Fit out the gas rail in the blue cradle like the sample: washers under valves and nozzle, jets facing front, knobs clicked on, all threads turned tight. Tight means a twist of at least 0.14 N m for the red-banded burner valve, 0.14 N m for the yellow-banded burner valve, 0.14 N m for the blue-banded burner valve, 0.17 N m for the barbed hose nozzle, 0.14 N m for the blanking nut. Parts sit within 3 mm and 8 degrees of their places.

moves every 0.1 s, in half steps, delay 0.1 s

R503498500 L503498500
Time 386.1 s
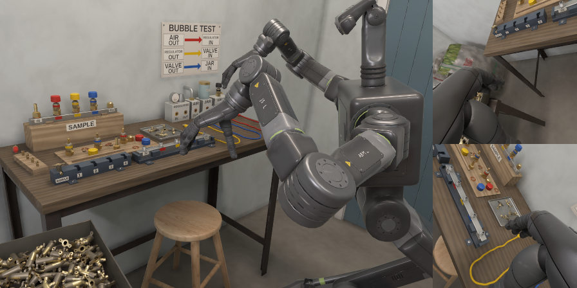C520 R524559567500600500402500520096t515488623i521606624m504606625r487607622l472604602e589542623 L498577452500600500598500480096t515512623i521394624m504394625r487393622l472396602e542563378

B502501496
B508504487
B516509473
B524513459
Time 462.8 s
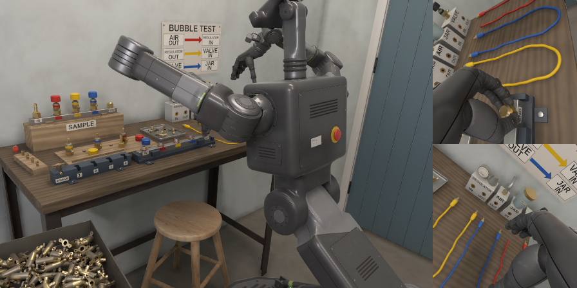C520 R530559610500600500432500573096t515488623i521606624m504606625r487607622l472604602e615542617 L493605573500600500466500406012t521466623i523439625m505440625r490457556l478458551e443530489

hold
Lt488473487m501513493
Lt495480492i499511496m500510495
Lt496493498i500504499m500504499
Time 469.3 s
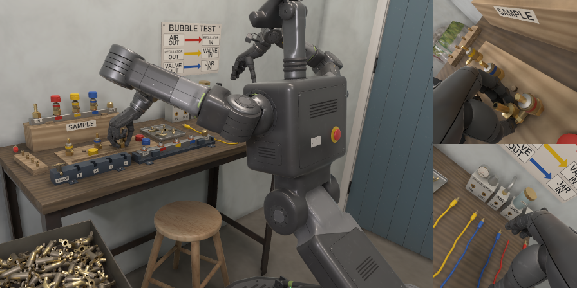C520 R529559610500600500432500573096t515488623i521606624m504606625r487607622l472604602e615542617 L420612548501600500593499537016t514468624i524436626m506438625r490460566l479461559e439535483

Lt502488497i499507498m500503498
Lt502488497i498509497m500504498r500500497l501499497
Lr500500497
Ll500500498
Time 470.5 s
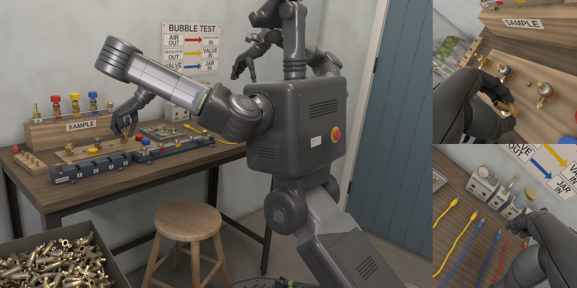C520 R530559610500600500432500573096t515488623i521606624m504606625r487607622l472604602e615542617 L428599540500600500599500517014t514466624i525436626m506439624r490459556l478458551e439527470

L565480439500540500500r499498499e500494420
L558490447499536498500e500502430
L546494458499530498500e501506444
L535496467500524500500e502506456
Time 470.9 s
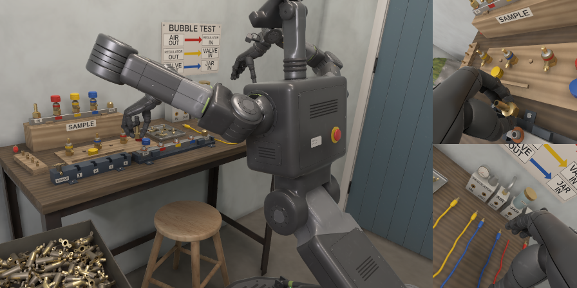C520 R529559610500600500432500573096t515488623i521606624m504606625r487607622l472604602e615542617 L440597529500600500600500492014t515466624i524435626m506439624r490457556l478458551e440527455

L530496473500518500500
L518496484500510500500
hold
Lt502485495i498513496m500504499
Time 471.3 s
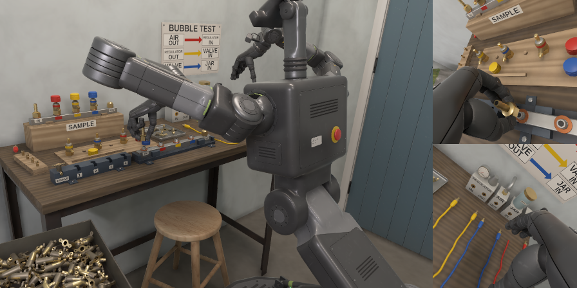C520 R529559610500600500432500573096t515488623i521606624m504606625r487607622l472604602e615542617 L444596526500600500599500483014t515466624i524435626m506439624r490457556l478458551e440528451

hold
L502500499
L502506496500502500500
L504512495500506500500
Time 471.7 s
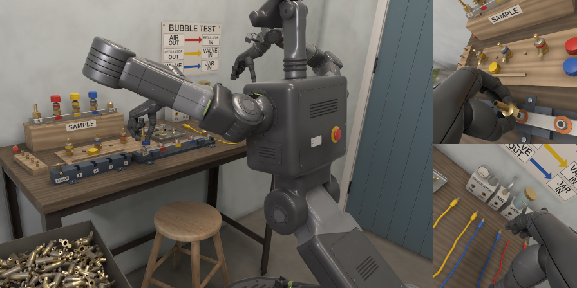C520 R529559610500600500432500573096t515488623i521606624m504606625r487607622l472604602e615542617 L444597526500600500598500483014t514466624i524436626m506439625r490457556l478458551e440528451

L504516495500508500500
L503518498500506500500e492522496
L502516499e490522497
L500512500e492522503
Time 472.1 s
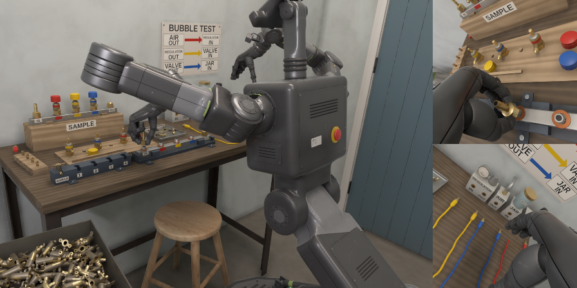C520 R529559610500600500432500573096t515488623i521606624m504606625r487607622l472604602e615542617 L444601526500600500598500479014t514466624i524436626m506439625r490457556l478458551e438532450

L502510499
L502512499
L500508497
L500508497
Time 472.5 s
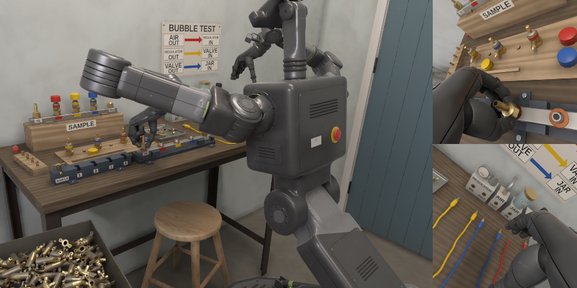C520 R529559610500600500432500573096t515488623i521606624m504606625r487607622l472604602e615542617 L444603526500600500598500479013t514466624i524436626m506439624r490457556l478458551e438534450

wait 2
Lt503484495m501502499
hold
L500504497500502500500
L502504499500510500500
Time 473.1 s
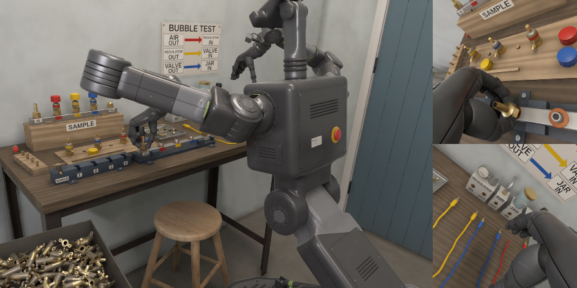C520 R530559610500600500432500573096t515488623i521606624m504606625r487607622l472604602e614542617 L444603526500600500598500479014t514467624i524436626m506439624r490457556l478458551e438534450

L499504498499522498500
L499504498500540497500
L499504498500558497500
L499504498500578500500
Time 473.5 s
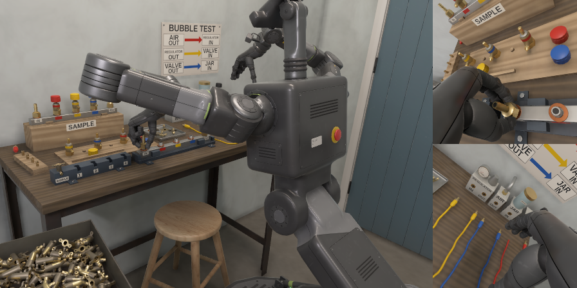C520 R530559610500600500431500573096t515488623i521606624m504606625r487607622l472604602e614542617 L444603526500600500592500460014t514467624i524437626m506439624r490457556l478458551e438538441

L499504498500594500500
L499502498502598499500
L499502498502592499500t504485495
L500502500503568500500t502493498i499506498m500501500
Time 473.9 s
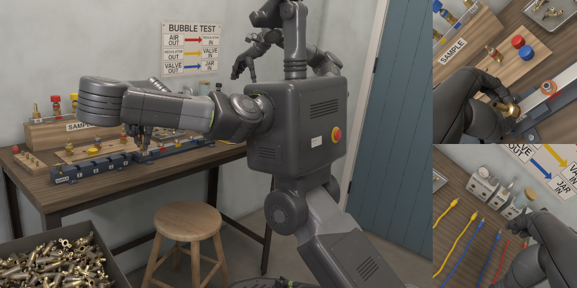C520 R529559610500600500432500573096t515488623i521606624m504606625r487607622l472604602e615542617 L443603526501600500551499414014t514467624i524436626m506439624r490457556l478458551e442547426

L500502500503534500500t499500500i500501500m500499500
Lt499501500i500499500
L502502499500502500500t499501500i500498500m500498500
L502500499t500502500i500498500m500497500
